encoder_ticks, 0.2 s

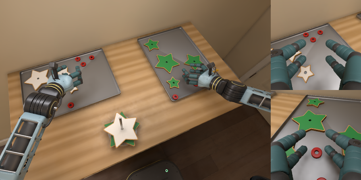R joints 56 85 -73 123 -158 26 -26, 555 -288 57, 87 24 -44, 27 -96 0, 36, tips 19 -26 131, 19 26 131, -19 26 131, -19 -26 131. L joints 81 57 -79 91 -107 34 -77, 686 231 133, 78 -37 -50, -42 -91 0, 36, tips 19 26 131, 19 -26 131, -19 -28 132, -19 29 131. Torso joints 621. Base. Camera 270 129 668, 41 -19 -89, -37 -93 4
2681,3017,1216,3452,248,2338,1753,36,19,-26,131,19,26,131,-19,26,131,-19,-26,131,2966,2701,1155,3080,835,2439,1176,36,19,26,131,19,-26,131,-19,-28,132,-19,29,131,621,0,0,2048

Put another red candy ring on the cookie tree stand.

2654,2995,1213,3430,183,2330,1799,36,19,-25,131,19,26,131,-19,26,131,-19,-26,131,2966,2702,1155,3081,835,2439,1176,36,19,26,131,19,-26,131,-19,-28,132,-19,29,131,621,0,0,2048
